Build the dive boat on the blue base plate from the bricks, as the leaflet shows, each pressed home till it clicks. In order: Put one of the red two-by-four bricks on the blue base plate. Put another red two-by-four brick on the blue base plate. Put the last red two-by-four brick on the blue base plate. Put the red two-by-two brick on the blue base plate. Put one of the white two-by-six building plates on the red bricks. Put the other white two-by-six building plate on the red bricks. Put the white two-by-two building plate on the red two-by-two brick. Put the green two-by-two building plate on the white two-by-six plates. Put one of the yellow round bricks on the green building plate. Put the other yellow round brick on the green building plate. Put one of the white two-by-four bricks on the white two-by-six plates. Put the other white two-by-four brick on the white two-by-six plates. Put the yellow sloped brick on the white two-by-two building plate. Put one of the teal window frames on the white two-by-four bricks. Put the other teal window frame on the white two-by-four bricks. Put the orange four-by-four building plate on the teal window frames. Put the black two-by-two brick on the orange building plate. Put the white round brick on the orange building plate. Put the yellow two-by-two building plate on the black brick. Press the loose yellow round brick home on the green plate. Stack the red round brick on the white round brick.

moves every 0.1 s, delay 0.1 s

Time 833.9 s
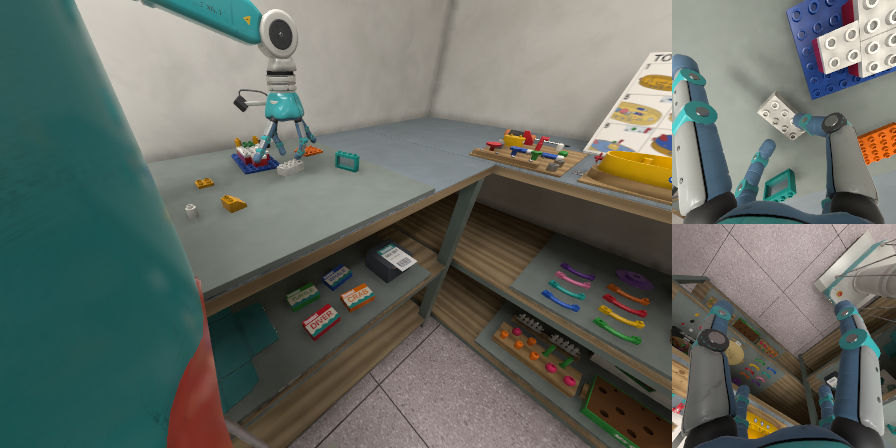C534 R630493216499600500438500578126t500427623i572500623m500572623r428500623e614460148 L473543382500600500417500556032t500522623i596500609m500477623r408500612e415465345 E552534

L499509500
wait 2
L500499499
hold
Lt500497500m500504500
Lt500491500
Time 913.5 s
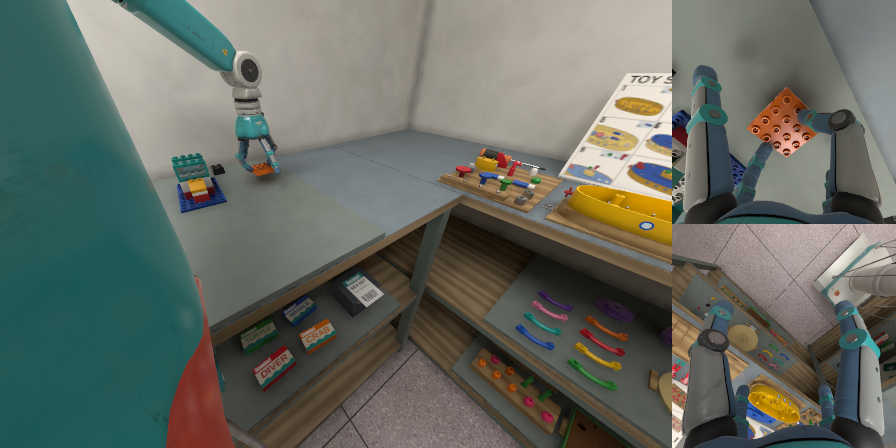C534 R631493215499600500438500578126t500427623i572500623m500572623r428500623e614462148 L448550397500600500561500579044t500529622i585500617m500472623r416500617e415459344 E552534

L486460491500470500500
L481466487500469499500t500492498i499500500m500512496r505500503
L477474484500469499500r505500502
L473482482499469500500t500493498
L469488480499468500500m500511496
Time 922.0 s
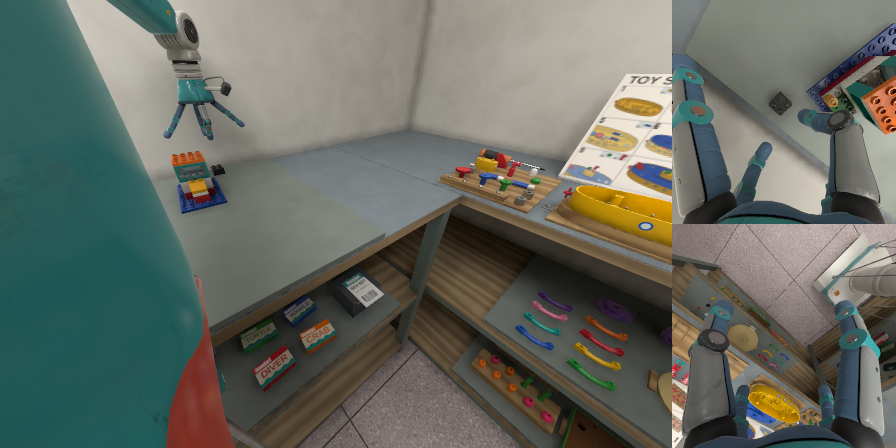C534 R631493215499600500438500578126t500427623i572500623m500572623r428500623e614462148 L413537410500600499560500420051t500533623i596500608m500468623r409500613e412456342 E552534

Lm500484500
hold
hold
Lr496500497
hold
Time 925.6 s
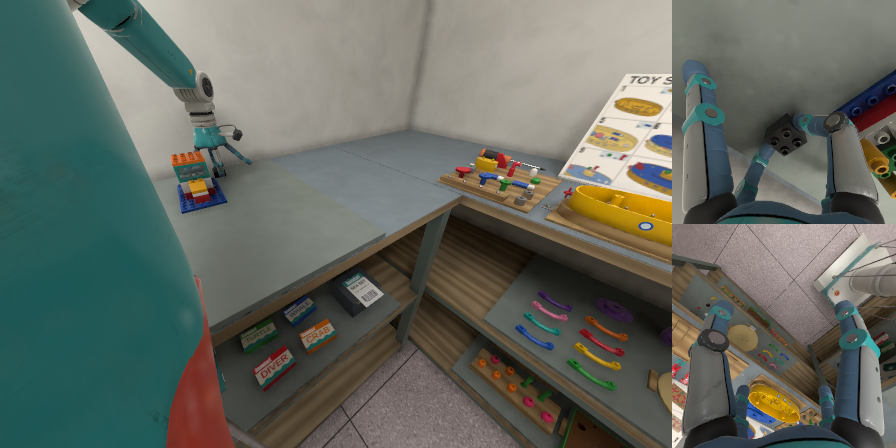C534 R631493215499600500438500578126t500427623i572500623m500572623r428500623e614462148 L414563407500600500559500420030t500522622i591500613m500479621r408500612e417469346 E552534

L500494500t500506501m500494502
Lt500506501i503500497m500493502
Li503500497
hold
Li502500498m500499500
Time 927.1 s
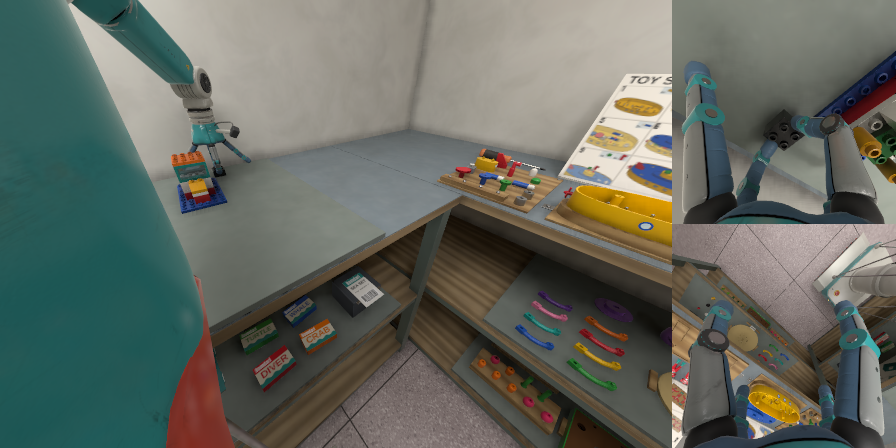C534 R631493215499600500438500578126t500427623i572500623m500572623r428500623e614462148 L414561407500600500554500416024t500519622i589500615m500481622r409500613e416468346 E552534

L499493500i496500503r506500504
L500486499500498500500
L500475498500489500500
L500466498500478500500m500538470r504500502
L499462496500471499500r505500503
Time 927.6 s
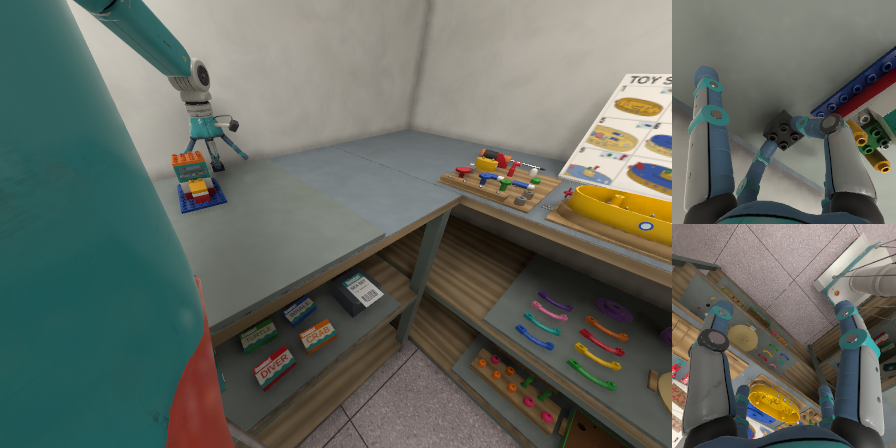C534 R631493215499600500438500578126t500427623i572500623m500572623r428500623e614462148 L414553407500600500563500422024t500519622i585500618m500481622r416500618e413462344 E552534

L499464494500469499500
L499467491500468499500r504500502
L500470489500467500500
L500474485499467500500
L500478480500467499500r502500501
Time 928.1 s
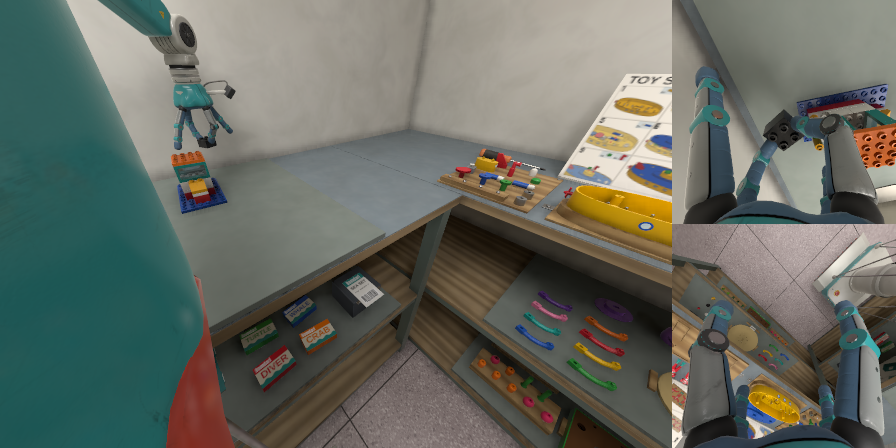C534 R631493215499600500438500578126t500427623i572500623m500572623r428500623e614462148 L414537404500600500593500464024t500519622i584500618m500481622r421500621e407452338 E552534

L499484475500467499500
L499489472500467499500
L499494468500467500500e482487477
L499498466500468500500
L500502467500472499500
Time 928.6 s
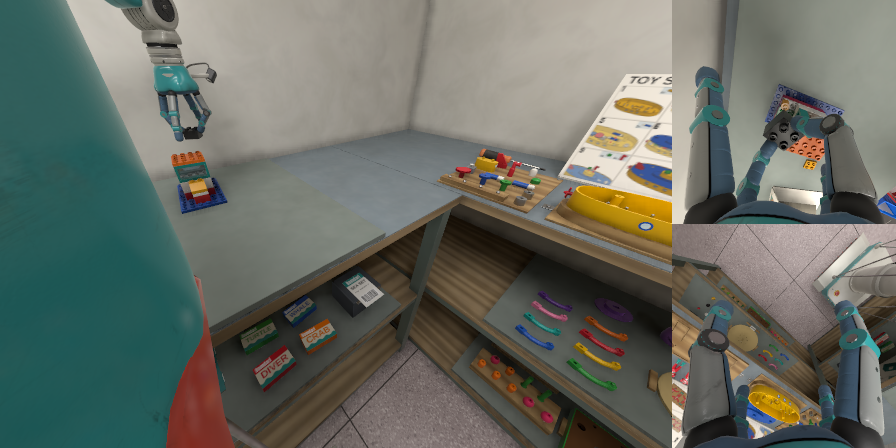C534 R631493215499600500438500578126t500427623i572500623m500572623r428500623e614462148 L414530390500600500597500524024t500519622i584500618m500481622r423500622e398443327 E552534

L499504472500477499500
L500507483500486500500
L500510494499494500500
L500507499
hold
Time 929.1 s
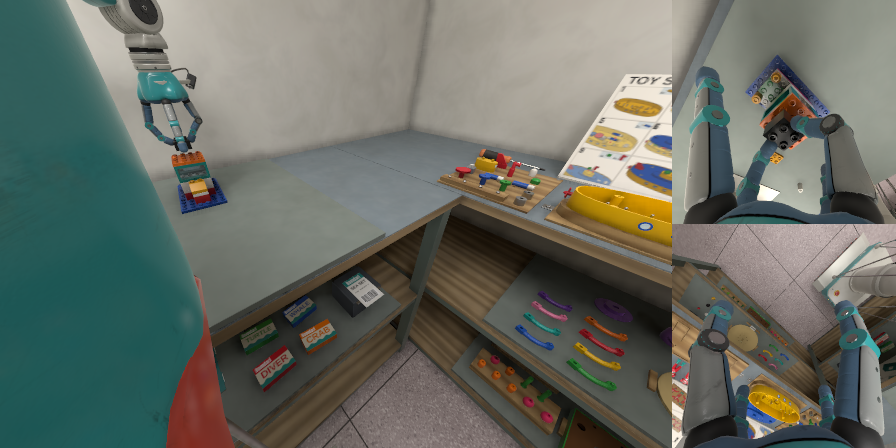C534 R631493215499600500438500578126t500427623i572500623m500572623r428500623e614462148 L414534379500600500583500555024t500519622i584500618m500481622r423500622e395440321 E552534

hold
hold
hold
L499502501
L499504501
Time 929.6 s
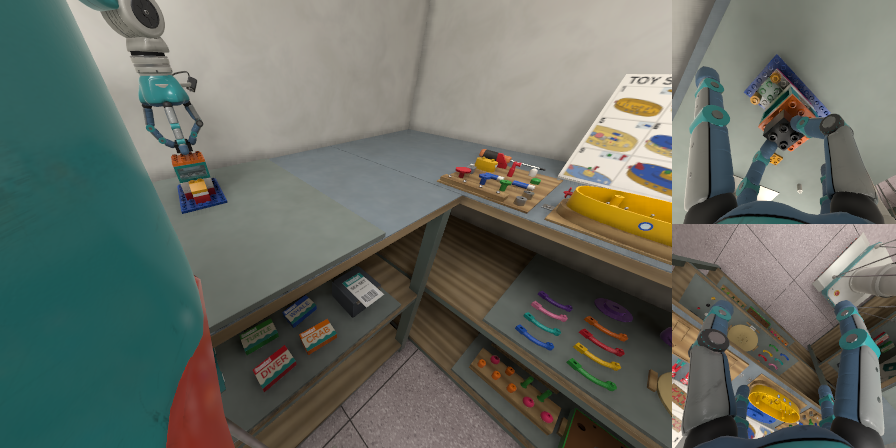C534 R631493215499600500438500578126t500427623i572500623m500572623r428500623e614462148 L414534378500600500583500555024t500519622i584500618m500481622r423500622e395440321 E552534

L499504501500500501500
L499502500
L500501500
L500501499
L500501500
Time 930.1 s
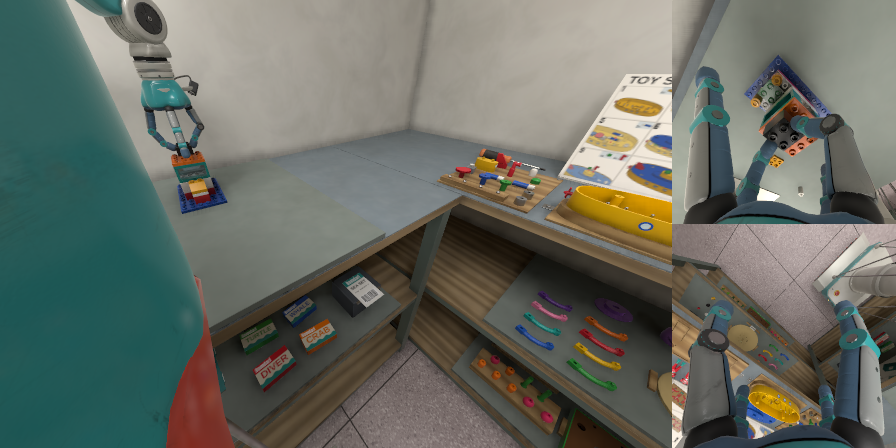C534 R631493215499600500438500578126t500427623i572500623m500572623r428500623e614462148 L413536379499600500583501555024t500519622i584500618m500481622r423500622e395441322 E552534

L500501500
L499501500
hold
hold
L500503500
L500506500
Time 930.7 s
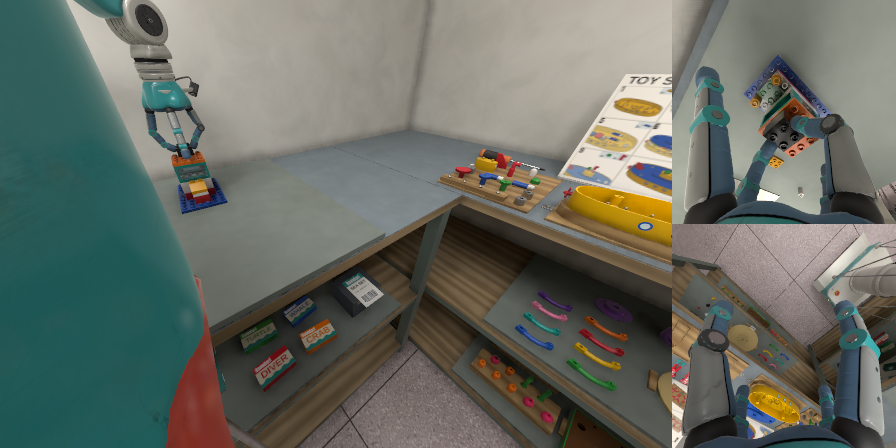C534 R631493215499600500438500578126t500427623i572500623m500572623r428500623e614462149 L413537379499600500583501555024t500519622i584500618m500480622r423500622e396441323 E552534

L500508500
L500509500
hold
hold
hold
L500504500
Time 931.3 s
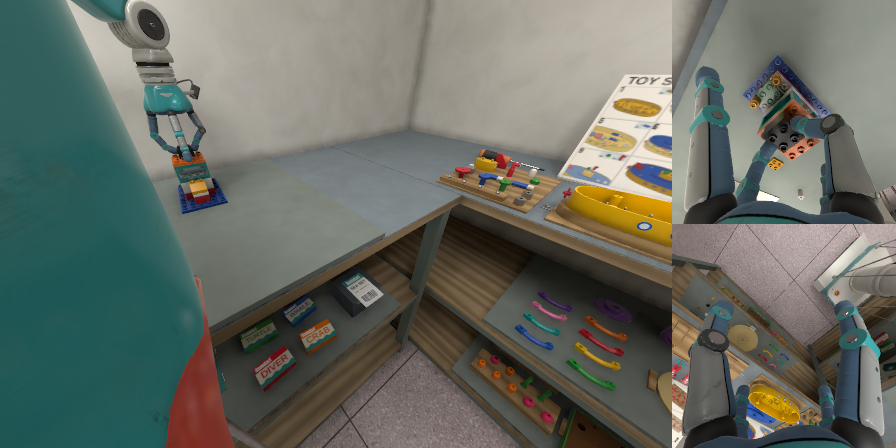C534 R631493215499600500438500578126t500427623i572500623m500572623r428500623e614462149 L413538379499600500583501555024t500518621i584500618m500480621r423500622e396441324 E552534

L500502500
L499500501
L499498500t500479488m500531480r501500500
Lt500492496m500512495r501500500
Lt500501500m500499500r499500500
Lt500502500m500498500r499500500
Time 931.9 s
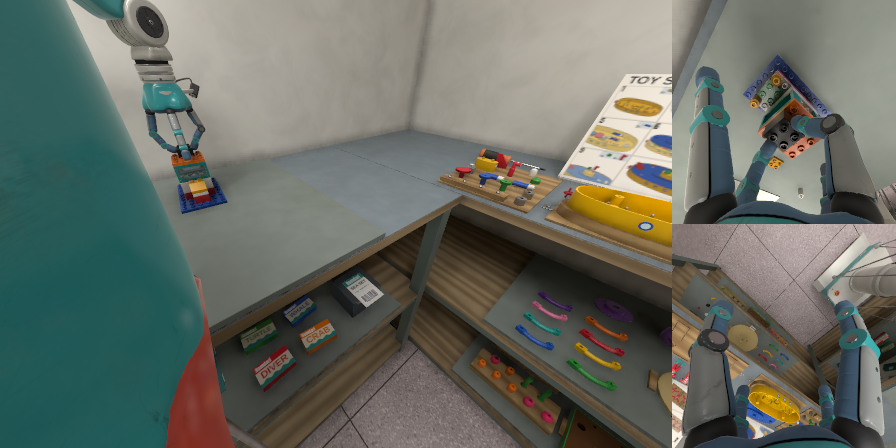C534 R631493215499600500438500578126t500427623i572500623m500572623r428500623e614462148 L413537379499600499583501555027t500520622i584500618m500479622r424500622e396441323 E552534

Lt500502500m500498500
hold
L500498500
L500493500
L500487500t500498501i512500491m500502501r481500487
L502480501t500496499m500508498
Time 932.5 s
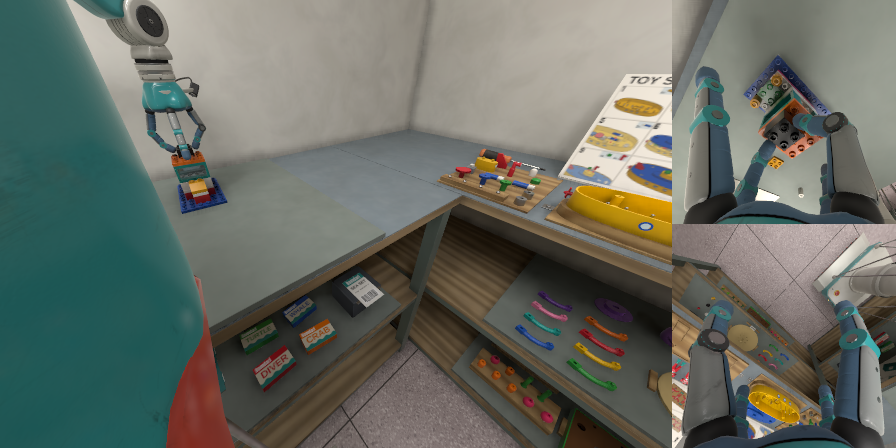C534 R631493215499600500438500578126t500427623i572500623m500572623r428500623e614462148 L413536379499600500583501555031t500522622i584500618m500477622r423500622e396441322 E552534

L506477502t500484492i508500494m500524487r488500492
L513483507t500500501i506500495m500501501r493500494
L520493511t500495498i502500498m500508497r499500499
L520500511t500508505i503500498m500488507r497500497
L514503507
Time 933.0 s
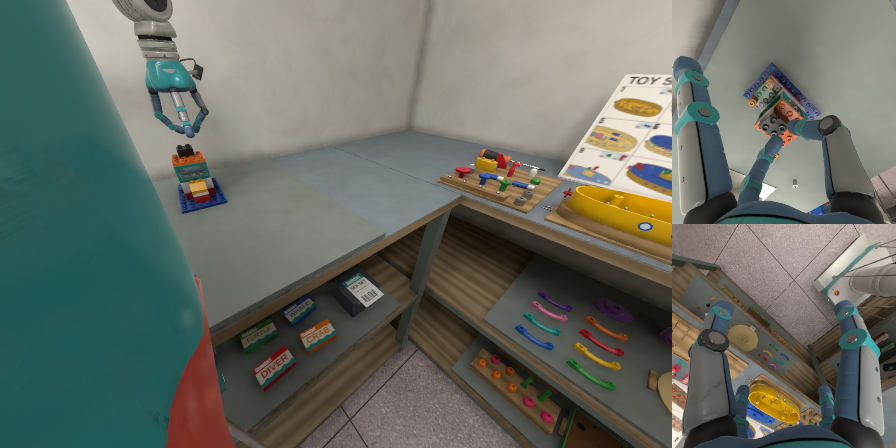C534 R631493215499600500438500578126t500427623i572500623m500572623r428500623e614462148 L419528382499600500583501555013t500515621i595500610m500488620r406500610e396440323 E552534

L506502503
Lm500496501
hold
hold
R500499501 L499499499i502500498
B491500502
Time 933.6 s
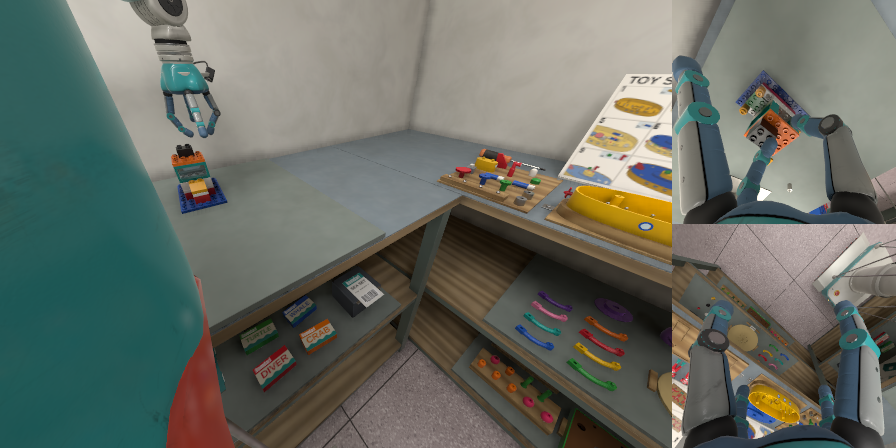C534 R631493215499600500438500578126t500427623i572500623m500572623r428500623e614462149 L423529384499600500583501555026t500520623i595500610m500480623r404500608e398441325 E552534

B476500508
B461500513
B452500515
L498498498 B449501518
B454501519
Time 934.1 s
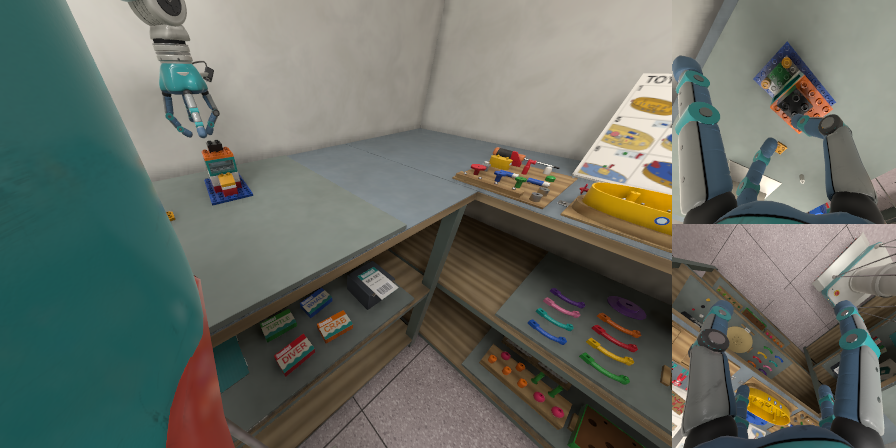C534 R631493216499600500438500579126t500427623i572500623m500572623r428500623e612462148 L422529384499600500583501555026t500520623i595500610m500480623r404500608e395441323 E552534

B464501518
B480501513
R502500501 B488501506
B481501497
B467501490
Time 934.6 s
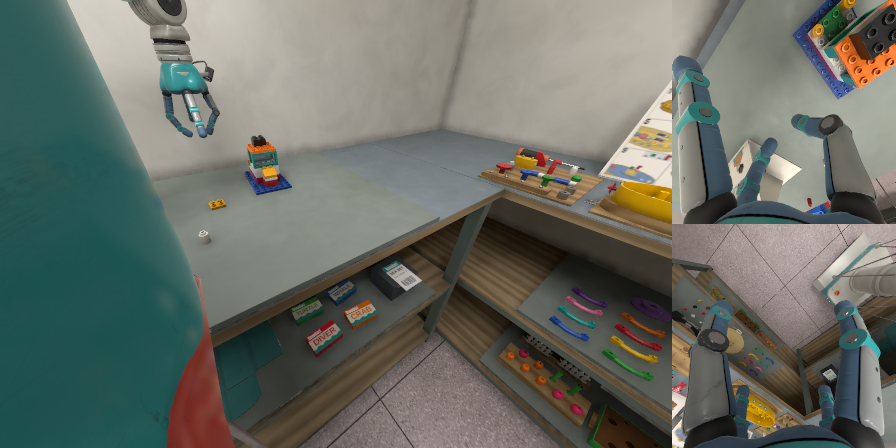C534 R631493216500600500438500579126t500427623i572500623m500572623r428500623e614462149 L422529384499600500583501555026t500520623i595500610m500480623r404500608e398441325 E552534

B456501486
B450500484
B452500481
B461500481
B475500487
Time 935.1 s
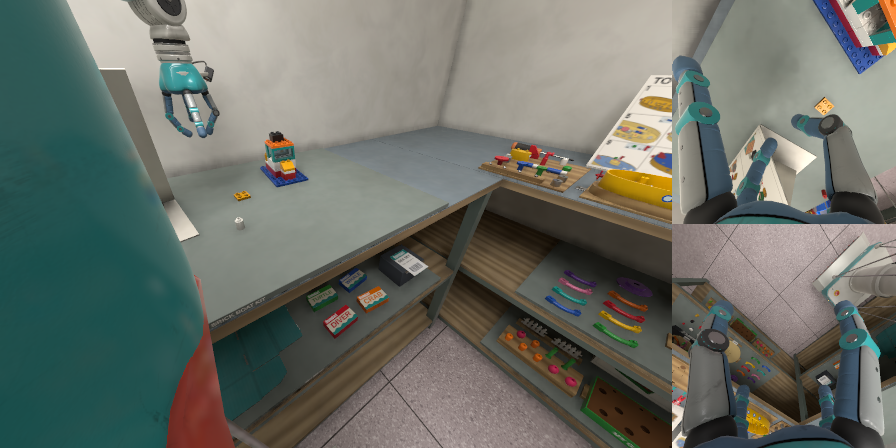C534 R631493216500600500438500579126t500427623i572500623m500572623r428500623e613462147 L422529384499600500583501555026t500520623i595500610m500480623r404500608e397441325 E552534

hold
hold
hold
hold
hold
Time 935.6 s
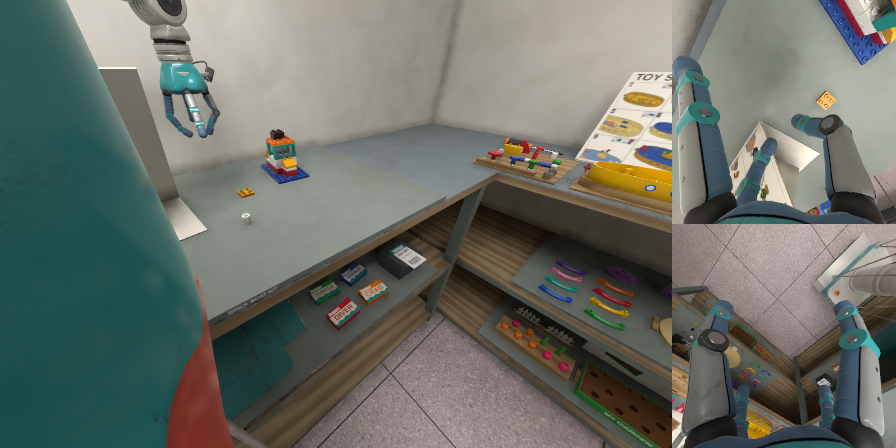C535 R631494216499600500438500578126t500427623i572500623m500572623r428500623e613462148 L422529384499600499583501555026t500520623i595500610m500480623r404500608e397441325 E552534

hold
hold
hold
hold
L502501496
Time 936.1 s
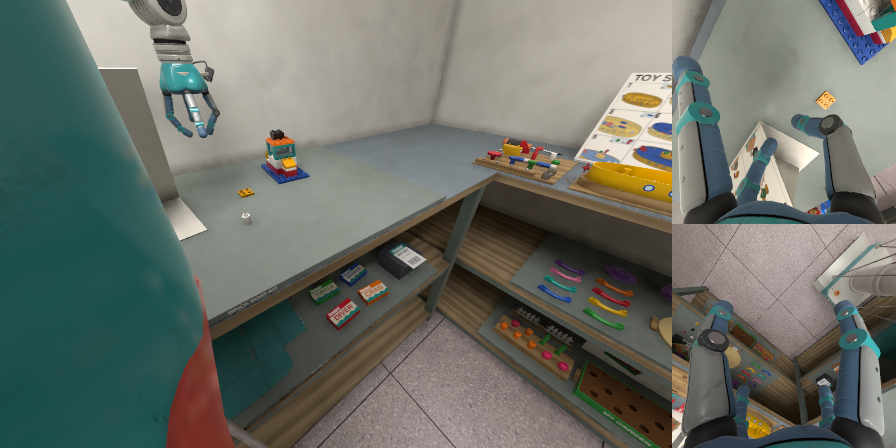C534 R631493216499600500438500578126t500427623i572500623m500572623r428500623e614462148 L422529384499600500583501555026t500520623i595500610m500480623r404500608e397441325 E552534

L507504491500499500500
L514508484500498500500
L519513476500498500500
L525518468500497499500
L530521463500495499500
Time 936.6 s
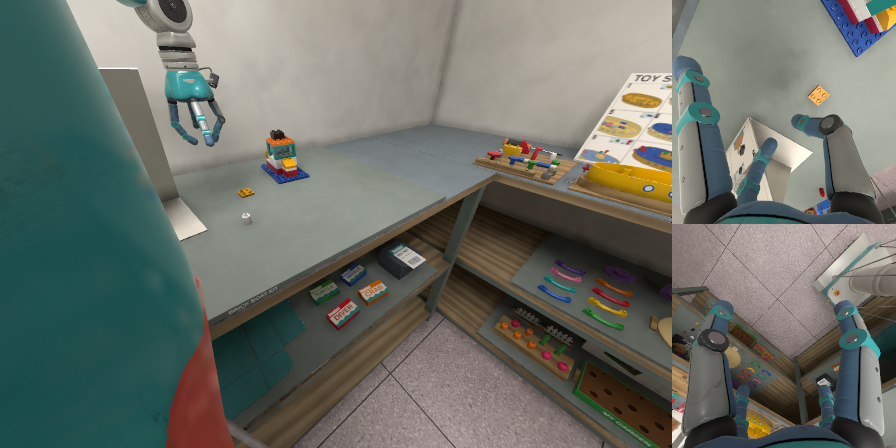C534 R631493216499600500438500578126t500427623i572500623m500572623r428500623e614462149 L429534376499600499582501557026t500520623i595500610m500480623r404500608e397440324 E552534

L533523461500494500500
L534523460500494500500
L534523460500494499500
L532522461500494499500
L528519466500495499500
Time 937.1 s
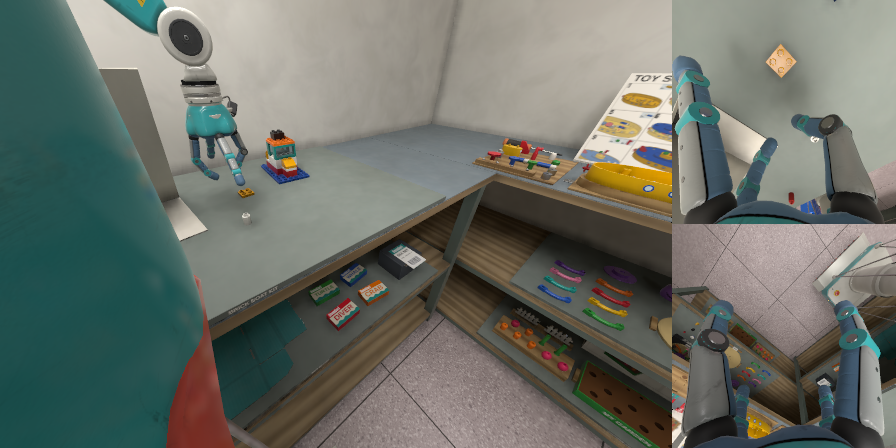C534 R631493216499600500438500578126t500427623i572500623m500572623r428500623e614462149 L447547354500600500576500565026t500520623i595500610m500480623r404500608e401444330 E552534

L523516472
L516511480500498500500
L509506488
L504502494
hold
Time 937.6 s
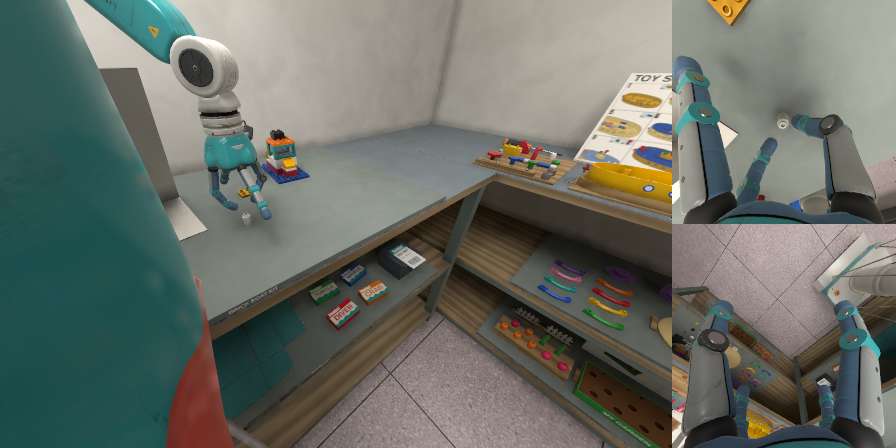C534 R631493216499600500438500578126t500427623i572500623m500572623r428500623e614462149 L456553343500600500573500569026t500520623i595500610m500480623r404500608e405449335 E552534

hold
hold
hold
hold
L498499500
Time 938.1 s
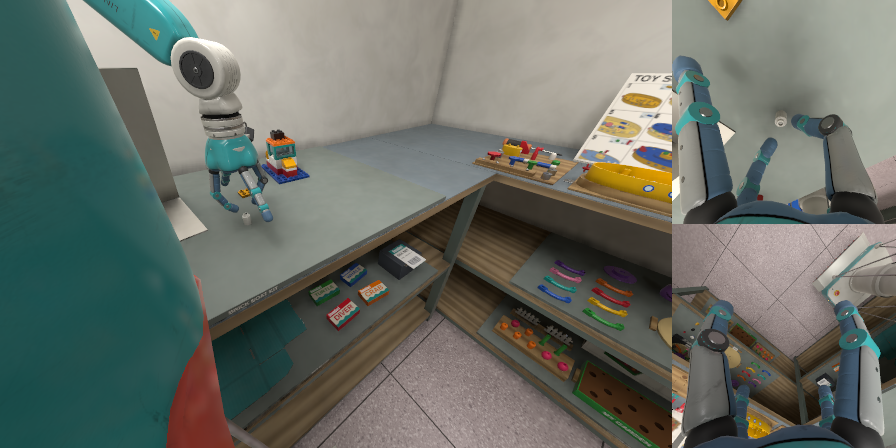C534 R631493216499600500438500578126t500427623i572500623m500572623r428500623e614462149 L456553343500600500573500569026t500520623i595500610m500480623r404500608e405449335 E552534

hold
hold
hold
L498501500
L498505500
L498511499
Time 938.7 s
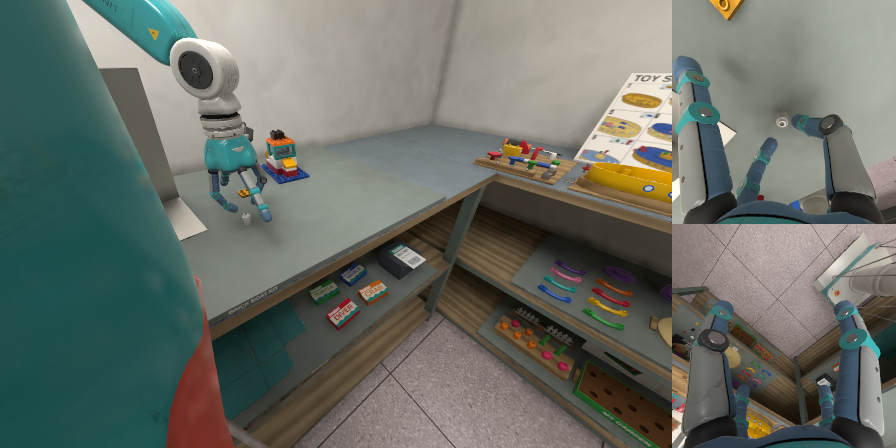C534 R631493216499600500438500578126t500427623i572500623m500572623r428500623e614462149 L456554343500600500573500569026t500520623i595500610m500480623r404500608e405449335 E552534

L498514499501499500500
L499512500
L500507500t500495500i501500499m500504500
L500503500t500494500m500505500
Lt500494500m500505500
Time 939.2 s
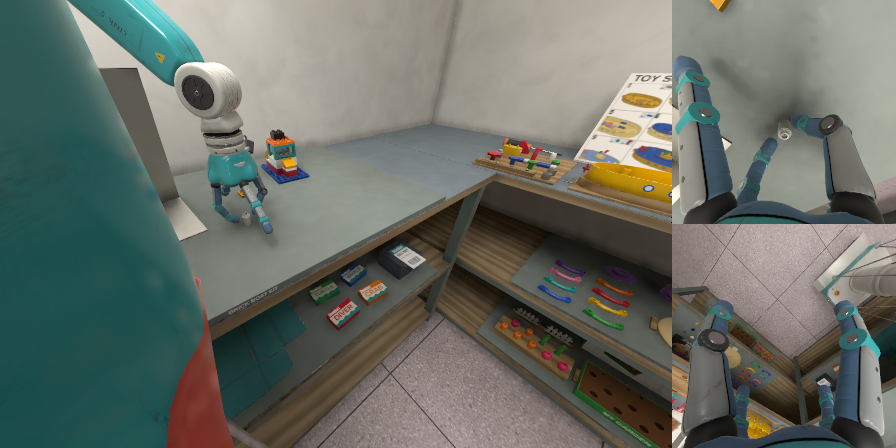C534 R631493216499600500438500578126t500427623i572500623m500572623r428500623e614462148 L455560343500600501572500569025t500519623i595500610m500481623r404500608e406453337 E552534

Lt500494500i502500498m500505500
Lt500494500m500505500
Lt500494500m500505500
Lt500497498m500504498
Lt500494496i500500499m500509495r501500502
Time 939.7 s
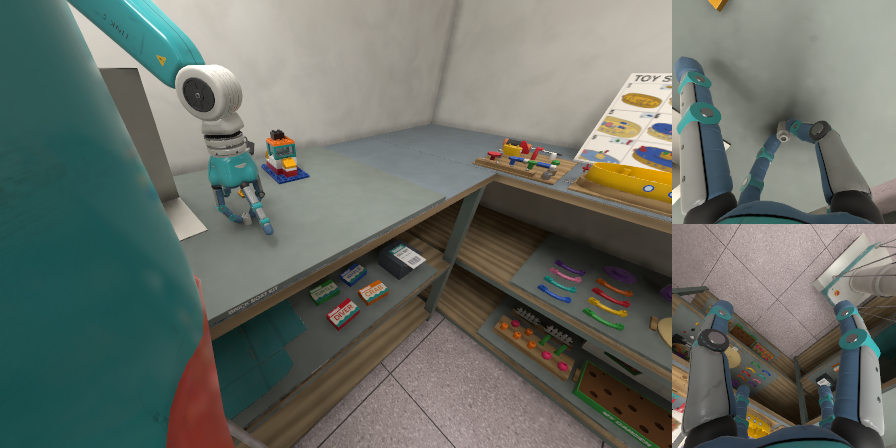C534 R631493216499600500438500578126t500427623i572500623m500572623r428500623e614462149 L455560343500600501572500569012t500512625i594500611m500486624r404500608e406453338 E552534

Li497500502m500510494r504500503
Lt500492496i496500503m500511495r505500504
L500498499i497500503r505500504
L499492499i499500501m500510496r505500504
L499484500t500493497r505500504
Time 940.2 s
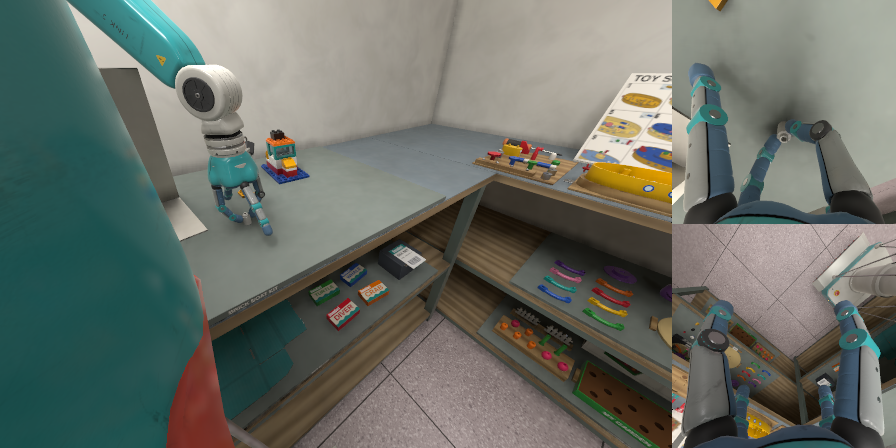C534 R631493216499600500438500578126t500427623i572500623m500572623r428500623e614462148 L455560343500600501572500569011t500511623i588500616m500487623r409500612e406452337 E552534

L500471502500501500500i499500500r506500504
L500460504500502500500r506500504
L500454509500502500500r506500503
L500455515500502500500i496500503r505500503e487485481
L501459523499503500500i494500503r505500503
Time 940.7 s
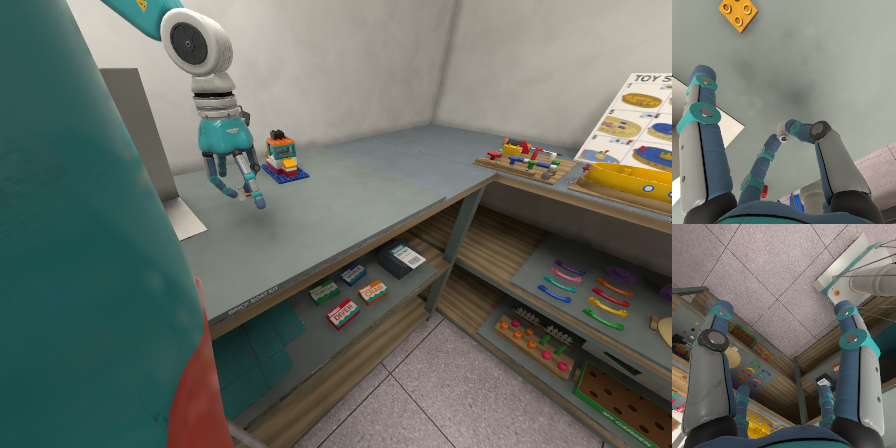C534 R631493216499600500438500578126t500427623i572500623m500572623r428500623e614462149 L455542346500600501574500567011t500511624i586500616m500487624r417500618e400442328 E552534

L501464529499503500500
L501471535500503500500i499500501
L502478541500503500500i498500501
L502485548500504500500
L502490554500504500500i500500499
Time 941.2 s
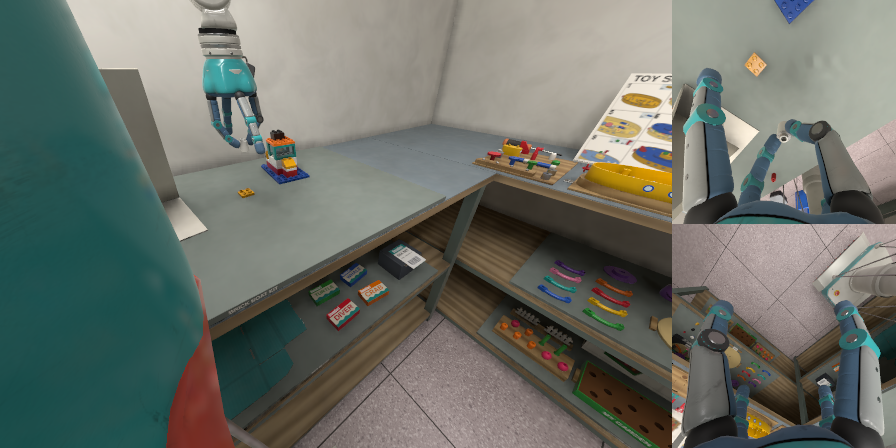C534 R631493216499600500438500578126t500427623i572500623m500572623r428500623e614462149 L456527362500600500577500563011t500511624i582500619m500487624r421500620e400442328 E552534

L502494558500504500500i499500500
L502497561501504500500
L502499562501503500500
L502500560500503500500
L501501550
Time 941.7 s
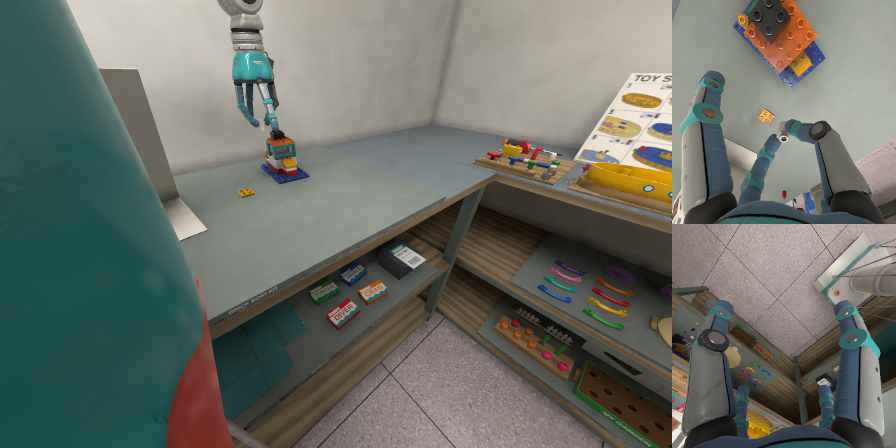C534 R631493216499600500438500578126t500427623i572500623m500572623r428500623e614462148 L458525396500600500582500557011t500511624i579500620m500487624r421500620e415454343 E552534

L500503537501502500500
L499507520
L499510507
L499507501
hold
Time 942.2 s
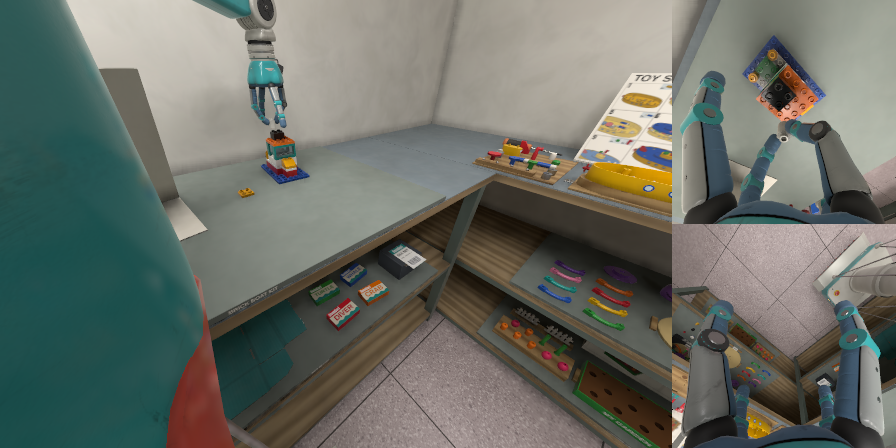C534 R631493216499600500438500578126t500427623i572500623m500572623r428500623e614462148 L459529410501600500584500555011t500511624i579500620m500487624r421500620e423460348 E552534

hold
hold
hold
L500495499
L502492498500500501500
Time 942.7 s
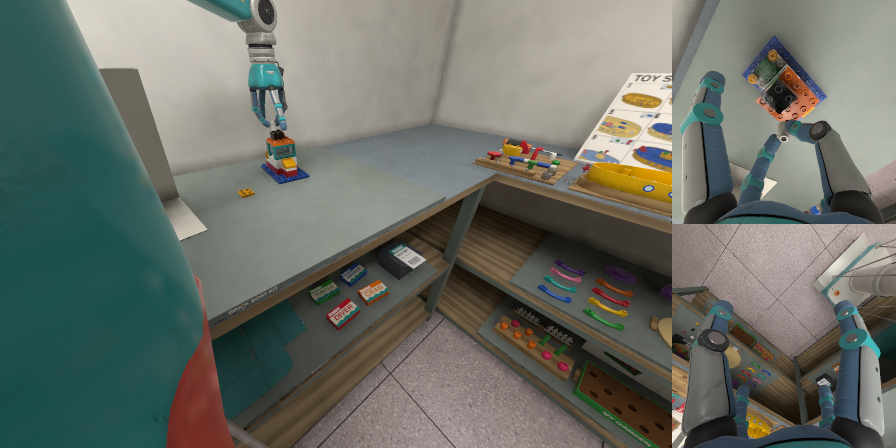C534 R631493216499600500438500578126t500427623i572500623m500572623r428500623e614462148 L459529410500600500584500555011t500511624i579500620m500487624r421500620e423460348 E552534

L507493497500500502500
L511498497e508497503
L509503497499500501500e508499503
L505505498
L501504499500500501500
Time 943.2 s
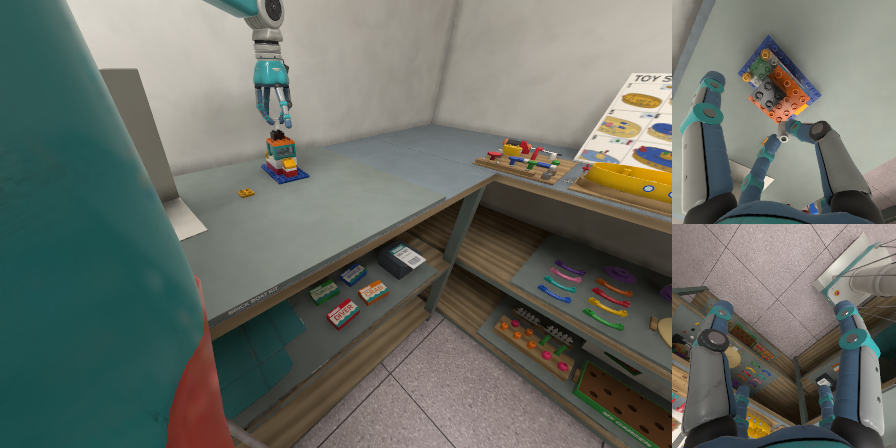C534 R631493216499600500438500578126t500427623i572500623m500572623r428500623e614462148 L462528409498600499584502555011t500511624i579500620m500487624r421500620e426459349 E552534

hold
L499499499
hold
hold
L500501500
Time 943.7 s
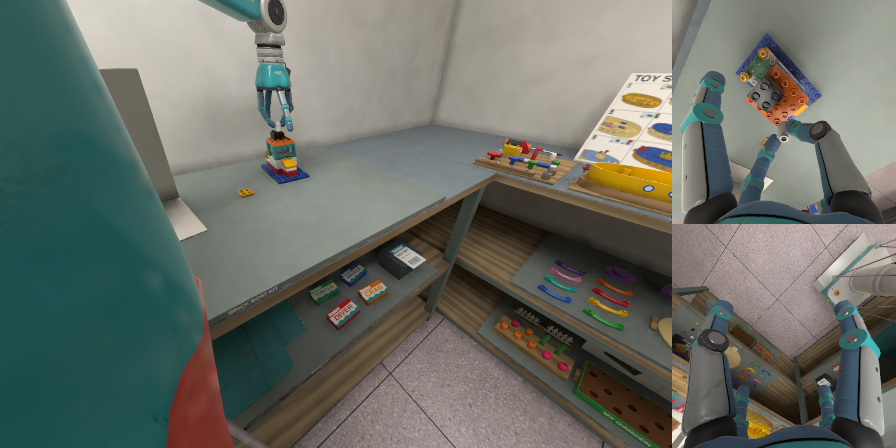C534 R631493216499600500438500578126t500427623i572500623m500572623r428500623e614462148 L463529409497600500584502555011t500511624i579500620m500487624r421500620e426459349 E552534

L500505500
L500510500
L499512499500500499500
L499510499
L499506500
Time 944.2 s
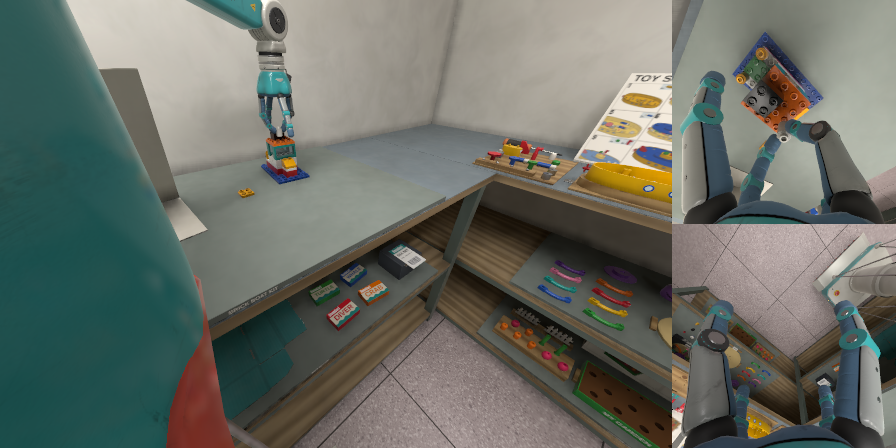C534 R631493216499600500438500578126t500427623i572500623m500572623r428500623e614462148 L463533409498600499584502555011t500511624i579500620m500487624r421500620e426461349 E552534

hold
L500500499
L500499499
hold
hold
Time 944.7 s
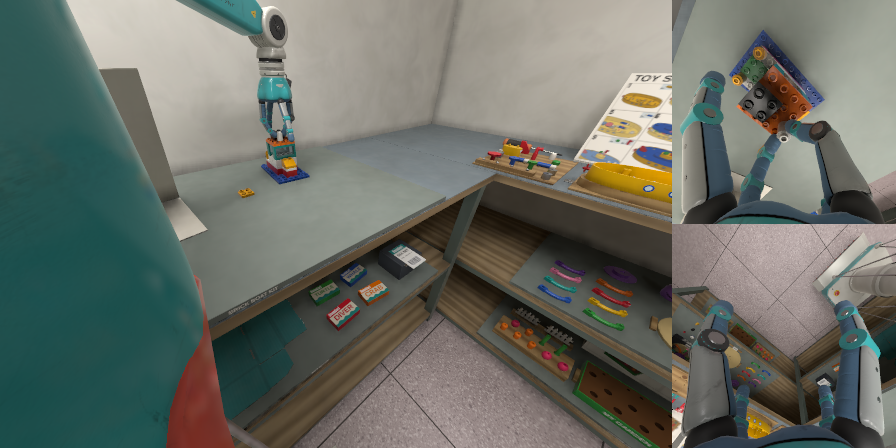C534 R631493216499600500438500578126t500427623i572500623m500572623r428500623e614462148 L463535409498600499584502555011t500511624i579500620m500487624r421500620e426462349 E552534

L500499500
hold
L499500500
L499501500500500501500
L499502500
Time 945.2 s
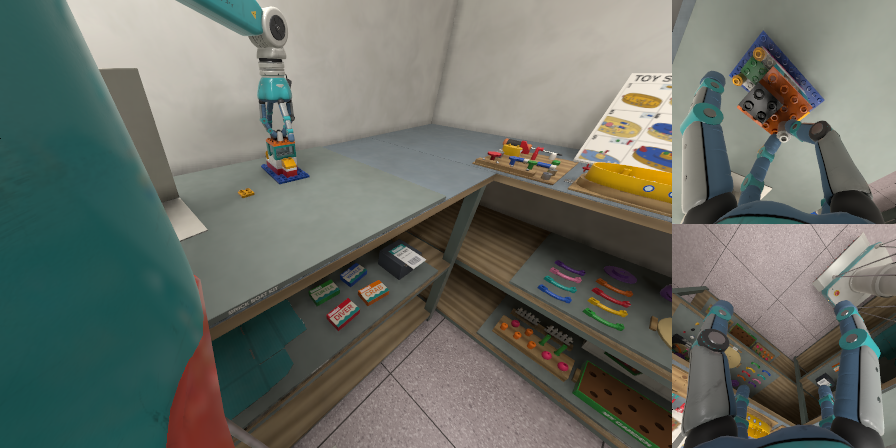C534 R631493216499600500438500578126t500427623i572500623m500572623r428500623e614462148 L463536409498600500584502555011t500511624i579500620m500487624r421500620e427462350 E552534

L500501500500500500500
hold
hold
L499502499t500492496m500513493
L500504499t500489494m500518490
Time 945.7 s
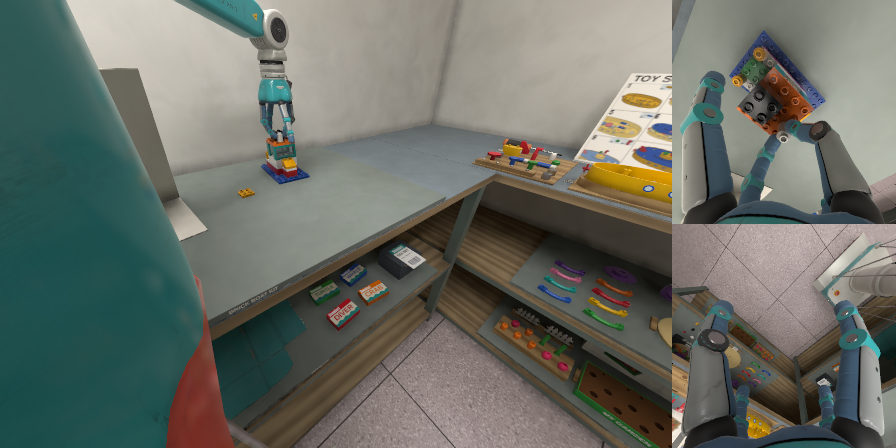C534 R631493216499600500438500578126t500427623i572500623m500572623r428500623e614462149 L463536409498600499584502555011t500511624i579500620m500487624r421500620e427462350 E552534

L500505500t500488493i498500501m500519489r502500501
L499505500i497500502
L500505500r503500501
hold
hold
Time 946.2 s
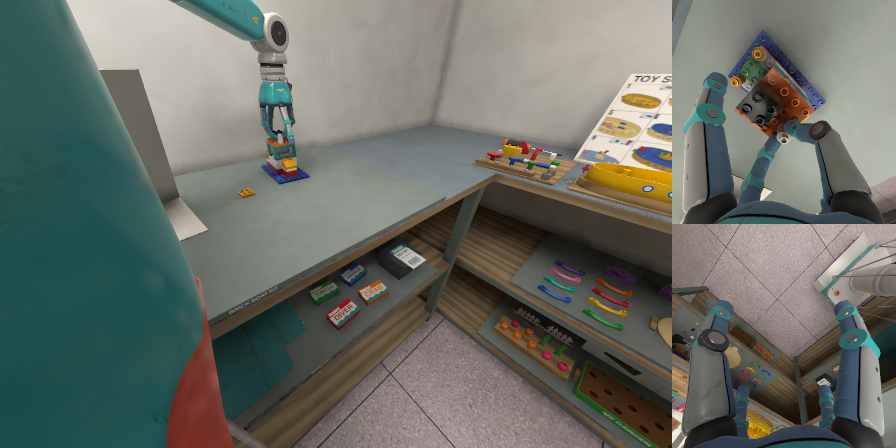C534 R631493216499600500438500578126t500427623i572500623m500572623r428500623e614462149 L463538409498600500583502555009t500510623i577500621m500487623r423500621e427463350 E552534

L499500500
L499497500t500492496m500514493
L500497500t500497499m500505498
Lt500501500m500499500
Lt500502500m500498500
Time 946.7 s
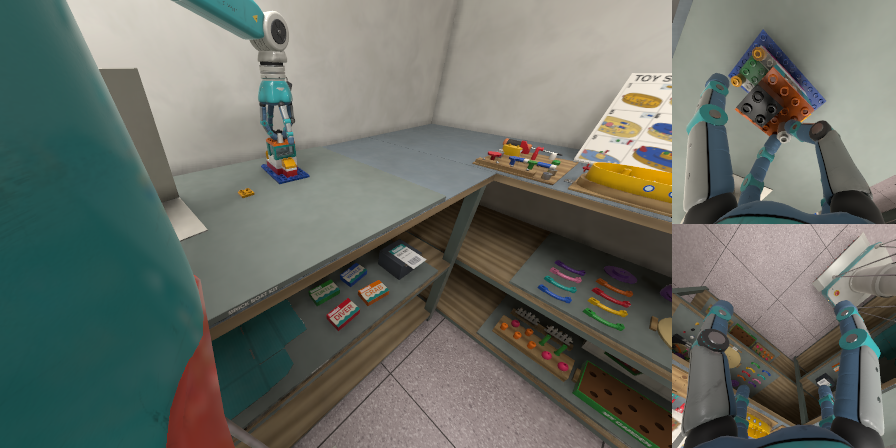C534 R631493216499600500438500578126t500427623i572500623m500572623r428500623e614462148 L463537409498600499584502555011t500511624i576500622m500486624r424500621e427463350 E552534

L499498500t500503499m500497499
Lt500504499m500496499
Lt500505500i510500494m500496500r491500495
Lt500504500i512500493m500498500r486500492
Li511500493
